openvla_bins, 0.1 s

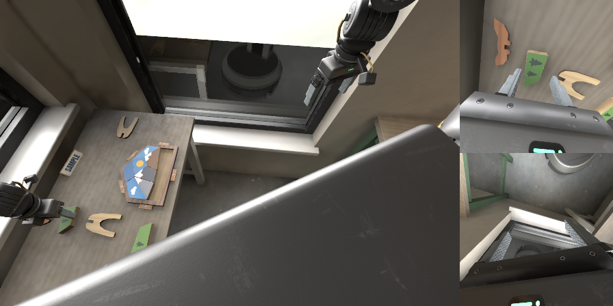R 274 -166 599, 0 47 88, -92 36 -19, 110. L -562 210 702, 0 47 89, 100 -5 2, 59. Base. Camera 778, 0 -47 -88

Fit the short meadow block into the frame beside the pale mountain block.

128 128 128 128 128 128 255 128 129 129 128 128 128 136 128 128 128
